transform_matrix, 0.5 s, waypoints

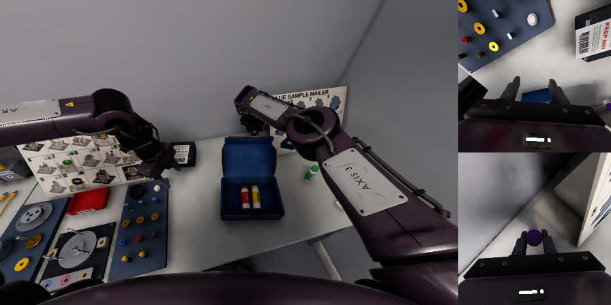R 749 -130 96, 41 -22 -88, -48 -88 0, 29. L 425 204 162, 0 -17 -99, 95 -32 5, 60. Base. Head 0 49. Camera 136 3 625, 65 0 -76, 0 -100 0
right matrix: 0.774 -0.480 0.413 0.749 -0.425 -0.877 -0.222 -0.130 0.469 -0.004 -0.883 0.096; gripper: 0.029
left matrix: 0.324 0.946 -0.001 0.425 0.932 -0.320 -0.172 0.204 -0.163 0.055 -0.985 0.162; gripper: 0.060
base: 0.000 0.000 0.000
head: 0.001 0.852

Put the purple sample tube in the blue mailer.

right matrix: 0.926 -0.206 0.316 0.657 -0.258 -0.957 0.135 -0.094 0.275 -0.207 -0.939 0.247; gripper: 0.026
left matrix: 0.324 0.946 -0.001 0.424 0.932 -0.320 -0.170 0.203 -0.161 0.055 -0.985 0.162
base: 0.000 0.000 0.001
head: -0.001 0.850
